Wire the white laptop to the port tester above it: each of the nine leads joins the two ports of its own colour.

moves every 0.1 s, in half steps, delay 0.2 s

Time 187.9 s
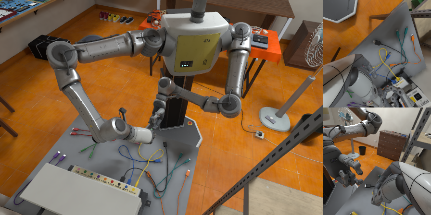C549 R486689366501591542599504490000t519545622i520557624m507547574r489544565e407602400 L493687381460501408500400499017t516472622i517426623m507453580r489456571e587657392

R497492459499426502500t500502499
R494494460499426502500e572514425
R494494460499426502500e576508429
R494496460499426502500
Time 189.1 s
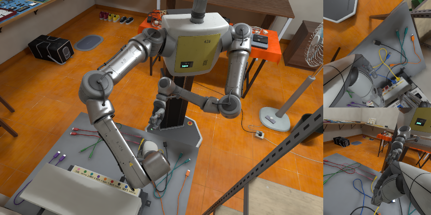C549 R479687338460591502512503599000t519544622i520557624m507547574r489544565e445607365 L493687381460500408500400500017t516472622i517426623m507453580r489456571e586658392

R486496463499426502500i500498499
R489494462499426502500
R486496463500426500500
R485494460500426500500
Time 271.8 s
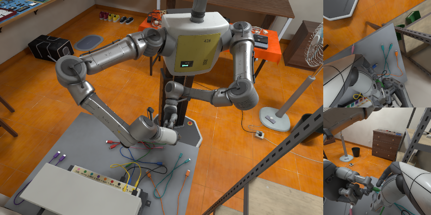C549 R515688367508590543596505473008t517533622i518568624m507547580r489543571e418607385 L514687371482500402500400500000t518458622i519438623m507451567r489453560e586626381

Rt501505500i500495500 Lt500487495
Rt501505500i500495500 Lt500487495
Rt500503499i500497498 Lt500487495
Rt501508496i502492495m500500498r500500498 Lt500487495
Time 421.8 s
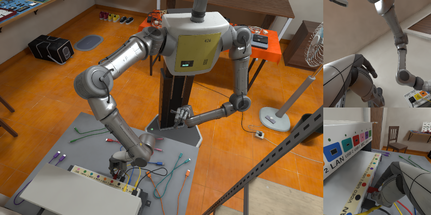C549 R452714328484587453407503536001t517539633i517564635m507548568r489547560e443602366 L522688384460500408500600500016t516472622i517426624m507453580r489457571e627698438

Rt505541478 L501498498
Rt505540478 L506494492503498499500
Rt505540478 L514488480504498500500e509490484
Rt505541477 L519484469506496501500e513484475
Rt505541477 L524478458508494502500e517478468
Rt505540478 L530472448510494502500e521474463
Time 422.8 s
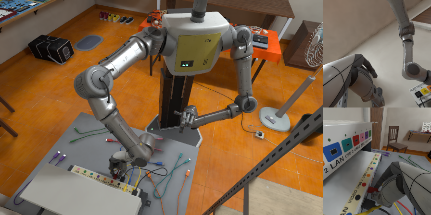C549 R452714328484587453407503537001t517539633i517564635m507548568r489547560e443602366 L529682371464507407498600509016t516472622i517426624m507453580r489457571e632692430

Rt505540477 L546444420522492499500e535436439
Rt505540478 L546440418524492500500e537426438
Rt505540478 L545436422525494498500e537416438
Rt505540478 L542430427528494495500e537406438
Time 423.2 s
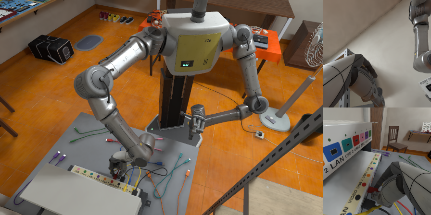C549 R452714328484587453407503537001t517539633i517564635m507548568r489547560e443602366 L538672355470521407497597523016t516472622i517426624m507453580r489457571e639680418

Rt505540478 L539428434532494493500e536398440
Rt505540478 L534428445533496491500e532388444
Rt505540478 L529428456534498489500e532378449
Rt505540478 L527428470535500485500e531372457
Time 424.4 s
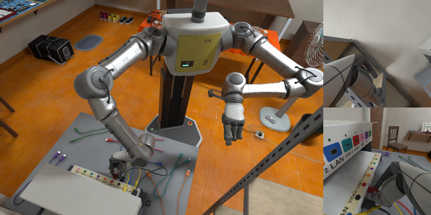C549 R452714328484587453407503537001t517539633i517564635m507548568r489547560e443602366 L564642334503584445526552581016t516472622i517426624m507453580r489457571e657618395

Rt505540478e503504497 L543488564546532444500e512454508
Rt505540478 L541484569544538447500e511450509
Rt506540478 L534482575543544454500e515454511
Rt506540478 L532476579541548459500e509456513
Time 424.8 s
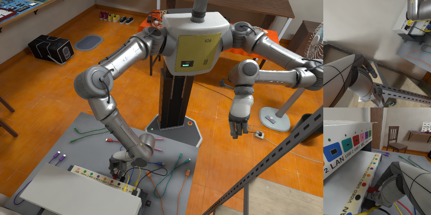C549 R452714328484587453407503537001t517539633i517564635m507548568r489547560e443602366 L576640344532589468553511584016t516472622i517426624m507453580r489457571e661608397

Rt506540478 L526464573536550466500e510448516
Rt506540478 L517446565529552476500e518438524
Rt506540478 L501420551519550491500e520422533
Rt506540478 L483394541508546506500e523406546
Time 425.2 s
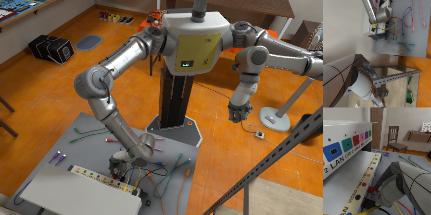C549 R452714328484587453407503537001t517540633i517564635m507548568r489547560e443602366 L583635360549584477576472559016t516472622i517426624m507453580r489457571e664598400

Rt506540478 L472380533498538519500e523402557
Rt506540478 L466380531493532525500e521414560
Rt506540478 L466388531491528524500e520430557
Rt506540478 L469400530489524524500e516444551
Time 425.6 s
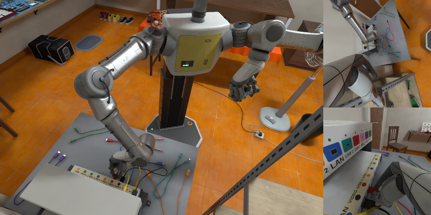C549 R452714328484587453407503537001t517539633i517564635m507548568r489547560e443602366 L581616369540585467590469529016t516472622i517426624m507453580r489457571e668580409

Rt506540478 L473414530490520522500e514456546
Rt506540478 L478430525492516518500e511468538
Rt506540478 L482446520494512513500e507478527
Rt506540478 L487464514496508509500e503486517
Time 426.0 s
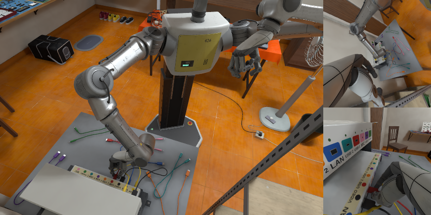C549 R452714328484587453407503537001t517539633i517564635m507548568r489547560e443602366 L574595375519587455598485513016t516472622i517426624m507453580r489457571e671567420

Rt506540478 L492480507498504505500
Rt506540478
Rt506540478
Rt506540478 L500500500
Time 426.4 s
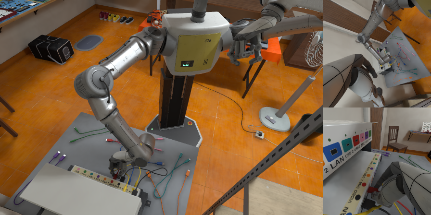C549 R452714328484587453407503537001t517539633i517564635m507548568r489547560e443602366 L571587378510586451599492507016t516472622i517426624m507453580r489457571e672563425

Rt506540478
Rt506540478
Rt506540478
Rt506540478 L496500500
Rt506540478
Rt506540478
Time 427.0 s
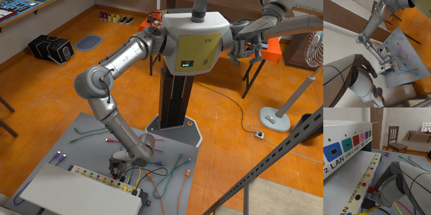C549 R452714328484587453407503537001t517540633i517565635m507548568r489547560e443602366 L571587378510586451599492507016t516472622i517426624m507453580r489457571e672563425

Rt506540478
Rt506540478
Rt504533484i507464481
Rt501513495i502485495
Rt500499500i500501500
hold
R498496495i500501500
R498476499t500500499
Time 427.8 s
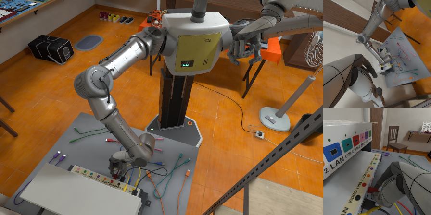C549 R452714328484587453407503537003t516538633i517565636m507548568r489547560e443602366 L571587378510586451599492507016t516472622i517426624m507453580r489457571e672563424

R499450502t500498500i500502500
R500422504t499495500i499504500m500500502r500499503
R502402505t499495501i499503500m500497505r500499505
R505390509500494500500i500501500m500499507r500499506
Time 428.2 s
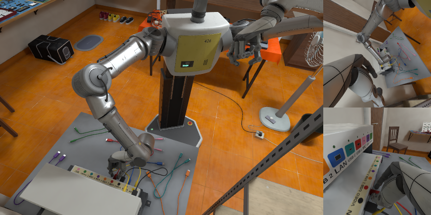C549 R451709326484586452407503536005t516537633i517567636m507548568r489547560e442599367 L570587377510586451599492507016t516472622i517426624m507453580r489457571e672563424

R511394514503486499500m499500504r500499506e474428537
R528434530510466498500m499500503r500499505
R544482549518446499500m500500502r500498504
R554522560522432501500m500500502
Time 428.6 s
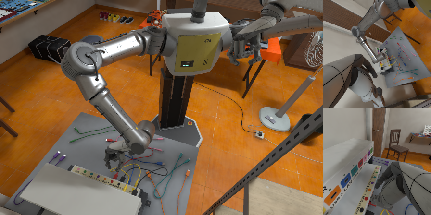C549 R453689328487587452405504532011t515532634i517570636m507547574r489545567e435585374 L570587378510586451599492507016t516472622i517426624m507453580r489457571e672563424

R559540562523428502500m500500502e491516500
R561546563522426504500m500500502r500500501e499524493
R562546561521426507500m500500502e512522483
R564548562520426509500m500500502e530520472
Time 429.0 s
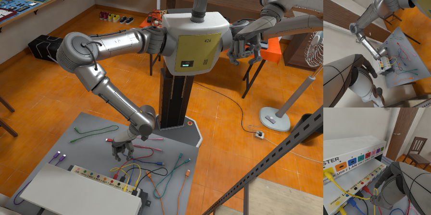C549 R464690339506593463401502489010t515531634i517570636m507546576r489543571e432582377 L571587378510586451599492507016t516472622i517426624m507453580r489457571e672563424

R566548563518428513500m500500502
R566546563518428515500m500501502
R566548563516428518500e547546460
R563546560511430518500e548556463 L501500503
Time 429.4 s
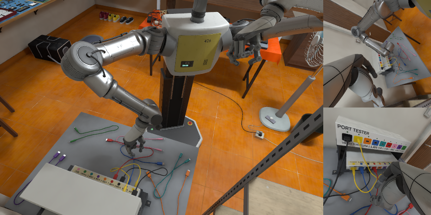C549 R477701352513598483420500440010t515531634i517570636m507546579r489544571e438587372 L570587378510586451599492507016t516472622i517426624m507453580r489457571e672563424

R559544558510434518500e562550460
R549534547507448514500
R535524534504464511500
R518510517500480504500
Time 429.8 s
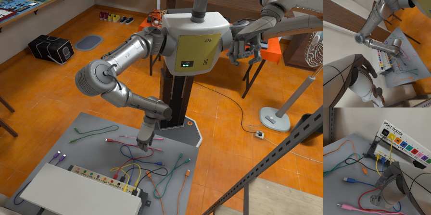C549 R489711365505600497459499409011t515532634i517570636m507547580r489544572e449596363 L570587378510586451599492507016t516472622i517426624m507453580r489457571e672563424

hold
hold
hold
hold
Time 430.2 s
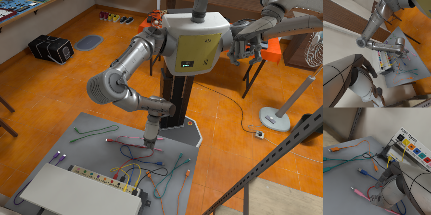C549 R494714369500600499476499403011t515531634i517570636m507547580r489544572e456600360 L571587378510586451599492507016t516472622i517426624m507453580r489457571e672563424

hold
R499500502
R497500501
hold
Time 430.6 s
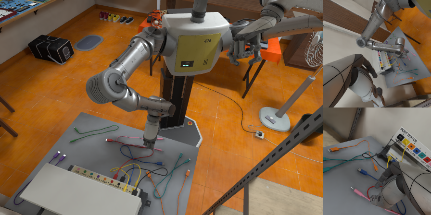C549 R494714369500600499475499403011t515531634i517570636m507547580r489544572e456600360 L571587378510586451599492507016t516472622i517426624m507453580r489457571e672563424

R499498502
hold
hold
R515512500499506502500t500502500i500498499
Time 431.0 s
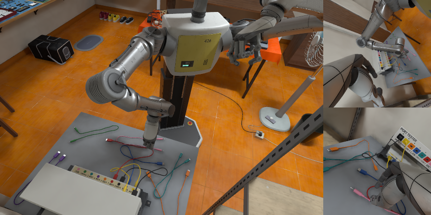C549 R494714369500600499475499403011t515531634i517570636m507547580r489544572e455600360 L571587378510586451599492507016t516472622i517426624m507453580r489457571e672563424

R529528500497514501500t500506499i500492498r500500499
R533542500497516501500t500501500i500498500r500499500
R529546500497514501500t500503499i500498499r500500499
R519542502t500498501i500503501r500500501
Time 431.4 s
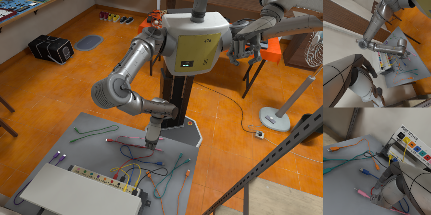C549 R497718369500600498469498405005t516535634i517565635m507547580r489544571e459605359 L571587378510586451599492507016t516472622i517426624m507453580r489457571e672563424

R507530503
R501516503
hold
Rr500500499
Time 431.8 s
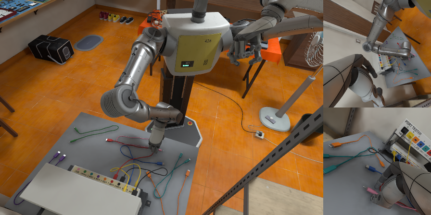C549 R501725369499600497465497406006t516535634i517568636m507547580r489543572e465615357 L571587378510586451599492507016t516472622i517426624m507453580r489457571e672563424

R498508499
Rt500500501i500498500
Rt500503501i500495500
R499508502i500494500
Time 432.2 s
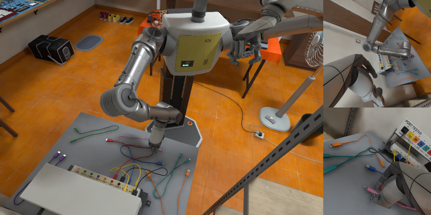C549 R501725369500600498465498406006t516535634i517568636m507547580r489543571e464614357 L571587378510586451599492507016t516472622i517426624m507453580r489457571e672563424

Rt501505500i501494500
Rt501506500i501494500
Rt501506500i501494500
R498508499t501507499i500498499
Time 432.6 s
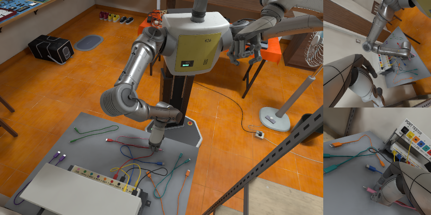C549 R501725369500600498465498406000t516538635i517561636m507547580r489543571e464614357 L571587378510586451599492507016t516472622i517426624m507453580r489457571e672563424

R498504499t501508497i501493497m500500499
R498496499t501510496i501492496m500500497r500500498
R498484499t501510496i501494497m500500496r500500497
R499474502t501510497r500500497
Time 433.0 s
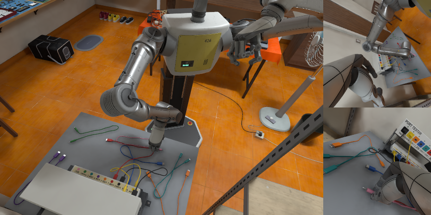C549 R501725369500600498465498406000t516538635i518557636m507547579r489543571e464614357 L571587378510586451599492507016t516472622i517426624m507453580r489457571e672563424

R498478504t500508498i501492497m500500498r500501497
hold
R499498502
hold
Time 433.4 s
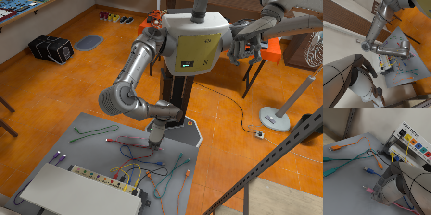C549 R500721369499600497465497406000t517540634i517559636m507547576r489544567e464611357 L571587378510586451599492507016t516472622i517426624m507453580r489457571e672563424

hold
R501508503
R501516503
R499514502
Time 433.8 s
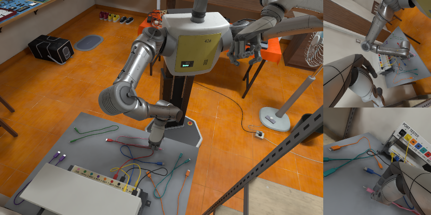C549 R500721369499600497465497406000t517540635i518559636m507547575r489544566e464611357 L571587378510586451599492507016t516472622i517426624m507453580r489457571e672563424

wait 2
Rt500508498m500500499
Rt500506498i501494498
Rt500502499i500498499
Rt500499500i500501500m500500501
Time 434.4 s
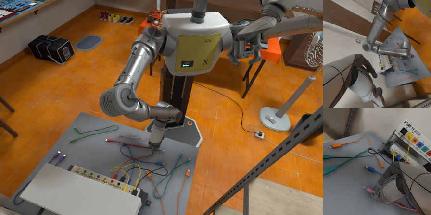C549 R500724369499600497465497406000t517540635i518559636m507547575r489544566e464614357 L571587378510586451599492507016t516472622i517426624m507453580r489457571e672563424

hold
Rt500499500i500501500
Rt499496500i499505500m500500502r500499502
Rt499494500i499508500m500500502r500499504
Rt499491500i499511500m500500502
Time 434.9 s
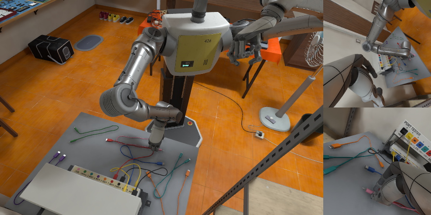C549 R500724369499600497465497406000t517539635i518560636m507547576r489544566e464614357 L571587378510586451599492507016t516472622i517426624m507453580r489457571e672563424

Rt498490499i499511500m500500502r500500503
Rt498490499i499511500
Rt499490500i500511500m500500502
Rt499491500i500509500
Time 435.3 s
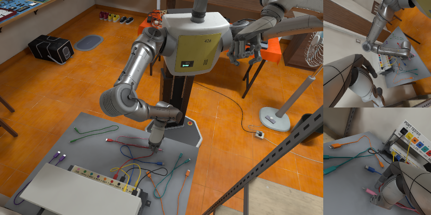C549 R500724369499600497465497406013t515529634i516571635m507547578r489543570e464614357 L571587378510586451599492507016t516472622i517426624m507453580r489457571e672563424

Rt499495500i500506500
hold
hold
hold
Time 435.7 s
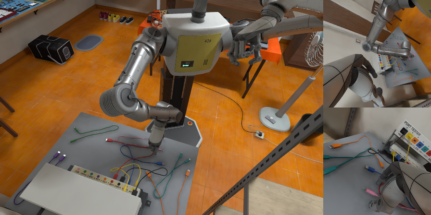C549 R500724369499600497465497406030t513519634i516583635m507547580r489543571e464614357 L571587378510586451599492507016t516472622i517426624m507453580r489457571e672563424

R499496502
R496478505
R489462506502502501500e488460503 Le501502498
R476462509503502499500e477458507
R466476513505500498500
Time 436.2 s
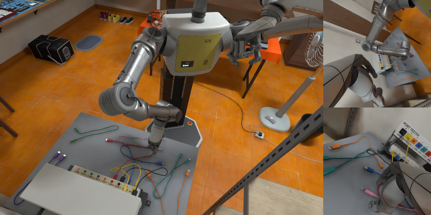C549 R500721369499600497465497406031t513518634i516584635m507547580r489543571e464612357 L571587378510586451599492507016t516472622i517426624m507453580r489457571e672563424

R473488510
hold
hold
hold
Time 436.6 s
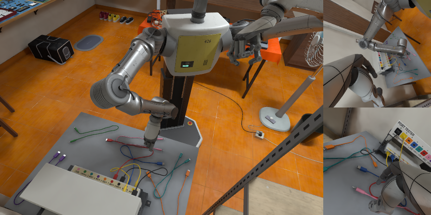C549 R495717371500600500465500406031t513518634i516584635m507547580r489543571e458605359 L570587378510586451599492507016t516472622i517426624m507453580r489457571e672563425

hold
Rt500497501i500504501
Rt498488502i500514502
Rt497479501i500522500
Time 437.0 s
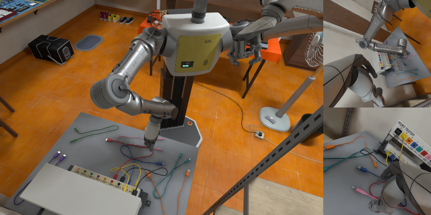C549 R495717371500600500465500406031t513518634i516584635m507547580r489543571e458605359 L571587378510586451599492507016t516472622i517426624m507453580r489457571e672563424

Rt496478498i500521497
Rt498485497i501513497
hold
Ri500502500
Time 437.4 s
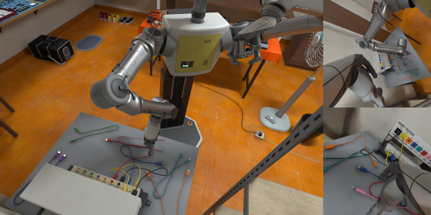C549 R495717371500600500465500406067t509495634i516608635m507547580r489543571e458605359 L571587378510586451599492507016t516472622i517426624m507453580r489457571e672563425

hold
hold
hold
Rt501504501i500499501
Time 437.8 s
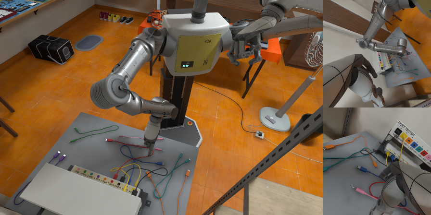C549 R495717371500600500465500406073t509490633i516612634m507547580r489543571e458605359 L571587378510586451599492507016t516472622i517426624m507453580r489457571e672563425

Rt501507501i500495501
Rt502510500i500492501
Rt502510500i500492500
Rt502510500i500495499
Rt502510496i500496498
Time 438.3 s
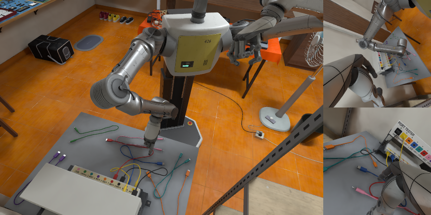C549 R495717371500600500465500406058t510500634i516602637m507547580r489543571e458605359 L571587378510586451599492507016t516472622i517426624m507453580r489457571e672563425

Rt502510493i500495499
Rt503510490i500493496
Rt502509492i500491493
Rt502509495i500491490
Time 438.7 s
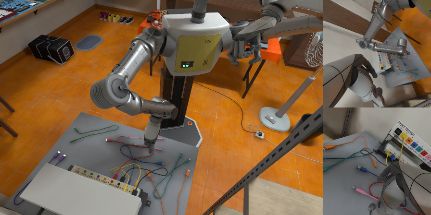C549 R495717371500600500465500406041t513514629i516595635m507547580r489543571e458605359 L571587378510586451599492507016t516472622i517426624m507453580r489457571e672563425

Rt501508498i500491492
Ri501491496
Ri501490499
Ri501490500
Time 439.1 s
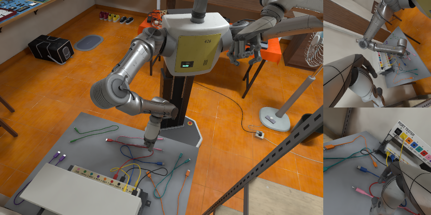C549 R495717371500600500465500406024t515525622i517582624m507547580r489543571e458605359 L571587378510586451599492507016t516472622i517426624m507453580r489457571e672563425

Rt500502500i500494500
Rt501504500i501494500
hold
Rt501504500
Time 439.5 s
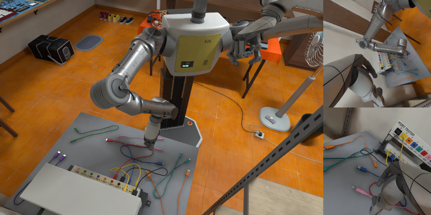C549 R495717371500600500465500406016t516527622i518571624m507547580r489543571e458605359 L571587378510586451599492507016t516472622i517426624m507453580r489457571e672563425

Rt501504500
Rt500501500i500498499
Rt500504499i500494498m500500498r500500498
Rt500502500i499500500m499500500r499500500
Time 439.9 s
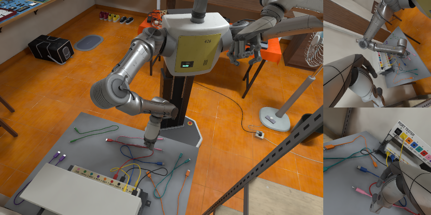C549 R495717371500600500465500406009t517532622i519568624m507547580r489543571e458605359 L571587378510586451599492507016t516472622i517426624m507453580r489457571e672563425

Rr500500501
Rm500500501r500500501
Ri500501500
Ri500501500
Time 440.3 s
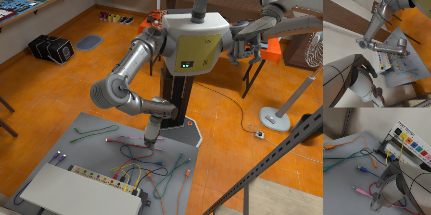C549 R495717371500600500465500406007t517534622i518567624m507547580r489543571e458605359 L571587378510586451599492507016t516472622i517426624m507453580r489457571e672563425

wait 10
R512512499499498497500
R521528497497496492500
R526542496497494492500
R521546498498494495500
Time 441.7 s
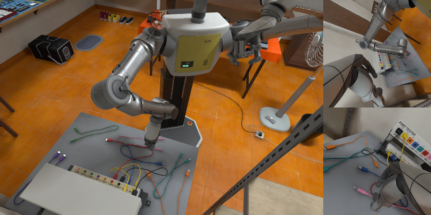C549 R496719370501600500466500406007t517534622i518568624m507547580r489543571e458606359 L571587378510586451599492507016t516472622i517426624m507453580r489457571e672563424

R513540500
R505530502499500497500
R501516503
R499504502
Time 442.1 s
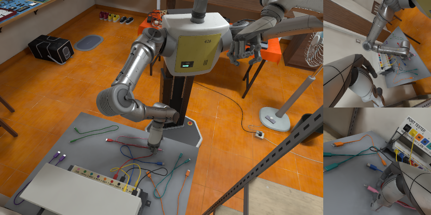C549 R500728370505600499468500405007t517534622i518568624m507547580r489543571e461615358 L571587378510586451599492507016t516472622i517426624m507453580r489457571e672563424

hold
hold
Rt500501500i500500501 Lt500498500i500502500
Rt501504500i500497501 Lt500499500
R499502502 Lt500496499i500504499r500500499
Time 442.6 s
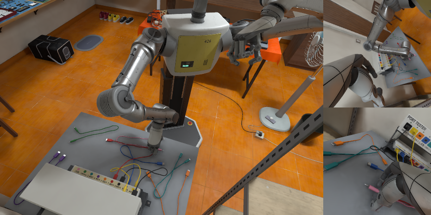C549 R500729370505600498468500405007t517534622i518567623m507547580r489543571e461617358 L571587378510586451599492507016t516472622i517426624m507453580r489457571e672563424

Rt500504500i500496501 Lt500499500i500501500r500499500
Rt501504501i501496501 Lt500499500i500501500r500500501
Rt501504501 Lt500494499i501507498m500500498r500500499
Rt500499500i500496501 Lt500499500i500501500m500500501r500501500
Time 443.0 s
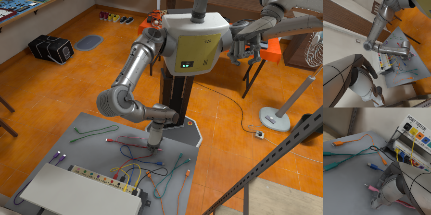C549 R500728369505600498468500405001t518538622i519564623m507547580r489543571e461616358 L571587378510586451599492507013t516470622i518429623m507453580r489456571e672563424

Rt500501499i499500500 Lt500497499i500503499m500500501r500500499
Rt501507497i501495497m500500499r500500499 Lt500502501i500498502r500500501
Rt502514495i502490495m500500496r500500497 Li500499501
Rt502516494i503487494r500500497 L497500501500498500500
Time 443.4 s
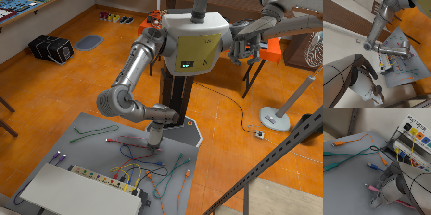C549 R500729369506600498468500405000t518539622i519562623m507547580r489543571e461616358 L571587378510586451599492507008t517467621i518432623m507454580r489457571e672563424

Rt501514495i502487494m500500497r500500497 L488516497509490500500
Rt501514495m500500497r500500497 L477540487522478501500
Rt501513495m500500497r500500497 L460572473537460501500
Rt501513494m500500497r500500497 L446598464549446503500
